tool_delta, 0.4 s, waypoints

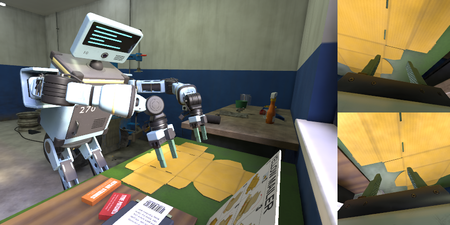R 15 291 633, 33 94 -12, 51 -7 86, 72. L 186 292 902, 25 94 -25, 56 7 83, 71. Base. Camera 375, 1 18 98, 100 -5 0

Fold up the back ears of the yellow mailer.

R497499523 L497502523500500499500 B500500500
